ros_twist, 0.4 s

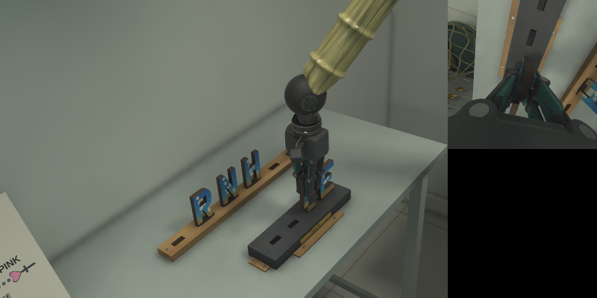R 661 -89 963, 0 0 -100, 87 -49 0, 11. Camera 532 886 1704, 26 -80 -54, -96 -24 -12

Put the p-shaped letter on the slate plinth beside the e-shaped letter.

twist: {linear: {x: 0.000, y: 0.001, z: -0.041}, angular: {x: 0.00, y: 0.00, z: 0.00}}
gripper: {position: 0.000}
